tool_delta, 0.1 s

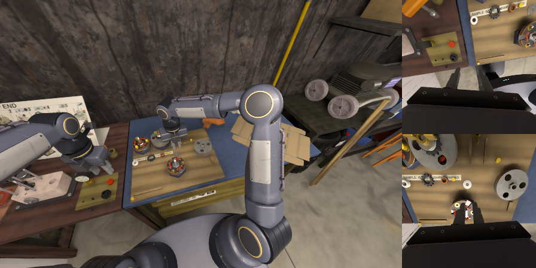R -117 534 406, 0 100 -1, 94 0 35, 16. L -353 462 239, 0 100 0, 100 0 1, 40. Base. Camera 666, 0 74 67, 100 0 0

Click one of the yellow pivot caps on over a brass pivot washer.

R532532516500501497506 L500500500 B500500500
